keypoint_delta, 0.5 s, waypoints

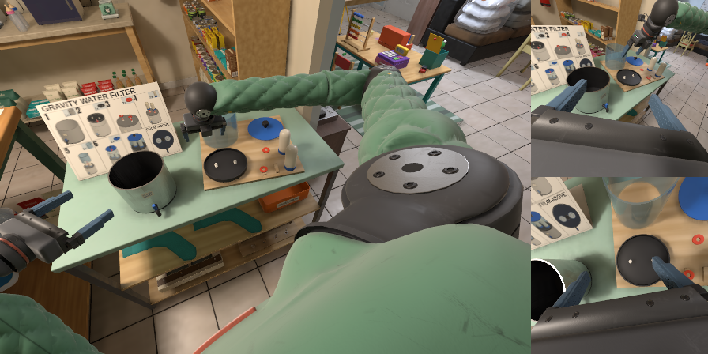R -211 520 611, -21 90 38, 93 7 36, 110. L -405 438 270, 34 29 89, 92 7 -38, 110. Base. Camera 733, 0 78 63, 100 0 0

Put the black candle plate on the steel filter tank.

R534533527523511524534494489 L500500500 B500500500
